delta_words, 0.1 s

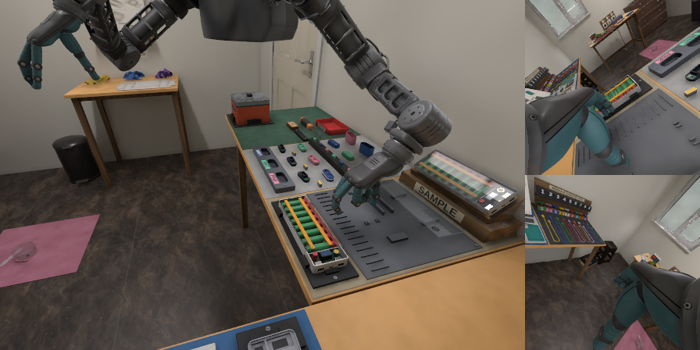R -456 118 611, 0 100 0, -69 0 -73, 96, tips 15 -12 123, 21 106 124, 4 106 125, -13 107 122. L 220 375 467, 0 100 0, 97 0 26, 82, tips 15 2 124, 23 -95 126, 6 -94 125, -10 -40 66. Base. Camera 431, 0 53 85, 100 0 0

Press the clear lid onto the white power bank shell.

R right 0 L right 48 away 11 tipaway 0 close 1t500500500i500500500m500500500r500500500 B500500500
